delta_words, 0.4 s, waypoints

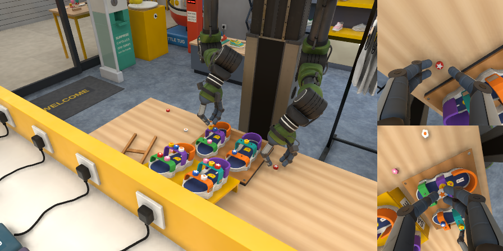R 62 578 855, -1 100 0, 83 1 56, 7, tips 0 -11 145, 12 15 146, -12 12 147. L 285 659 710, 1 100 0, -99 1 -15, 32, tips 0 25 145, 12 -24 147, -12 -24 147. Base. Camera 691, -2 57 82, 100 3 0

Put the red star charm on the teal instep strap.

R right 33 down 17 near 18 cw 2 tipright 1 close 7t500507497i500493498m500494498 L right 0 tipaway 0 open 1t500500500i500500500m500500500 B500500500
